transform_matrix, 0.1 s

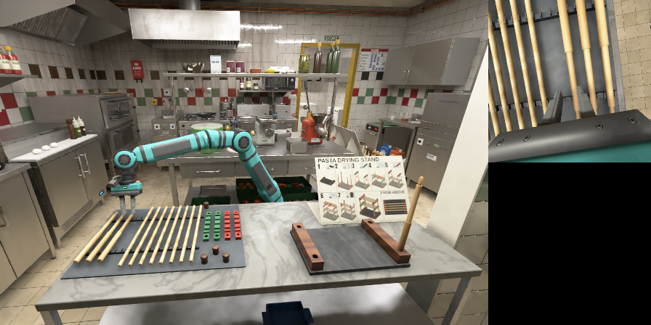R 194 -859 68, 29 -9 -95, -28 -96 0, 27. Base. Camera 1146 -753 589, -85 40 -34, 42 91 0
matrix: 0.915 -0.278 0.292 0.194 -0.264 -0.961 -0.087 -0.859 0.305 0.003 -0.952 0.068; gripper: 0.027
base: 0.000 0.000 0.000

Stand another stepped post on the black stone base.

matrix: 0.903 -0.340 0.262 0.186 -0.327 -0.940 -0.095 -0.868 0.279 0.001 -0.960 0.065
